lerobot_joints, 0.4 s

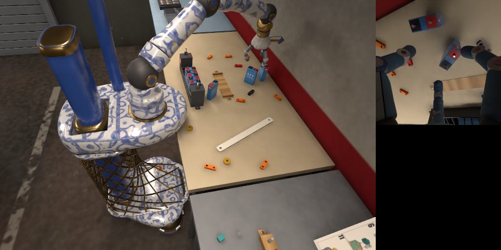R joints -32 53 -19 61 22 59 151, 654 262 994, 16 13 -98, -75 -63 -20, 80, tips 0 -48 147, 41 24 146, -42 24 146. Torso joints 586. Base. Camera 80 -659 1607, 15 64 -75, 98 -19 3
{"j1.pos": -32.0, "j2.pos": 52.7, "j3.pos": -19.3, "j4.pos": 60.6, "j5.pos": 22.3, "j6.pos": 58.6, "j7.pos": 151.5, "grip.pos": 56, "thumb_x.pos": 0.0, "thumb_y.pos": -48.1, "thumb_z.pos": 146.7, "index_x.pos": 40.9, "index_y.pos": 24.2, "index_z.pos": 146.2, "middle_x.pos": -41.7, "middle_y.pos": 24.1, "middle_z.pos": 146.4, "t1.pos": 585.6, "forward.pos": 0.0, "left.pos": 0.0, "turn_left.pos": 0.0}

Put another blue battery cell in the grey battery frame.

{"j1.pos": -32.0, "j2.pos": 54.4, "j3.pos": -18.9, "j4.pos": 62.6, "j5.pos": 23.0, "j6.pos": 55.0, "j7.pos": 151.1, "grip.pos": 57, "thumb_x.pos": 0.0, "thumb_y.pos": -48.4, "thumb_z.pos": 146.7, "index_x.pos": 40.6, "index_y.pos": 23.8, "index_z.pos": 146.1, "middle_x.pos": -42.0, "middle_y.pos": 24.2, "middle_z.pos": 146.5, "t1.pos": 585.6, "forward.pos": 0.0, "left.pos": 0.0, "turn_left.pos": 0.0}
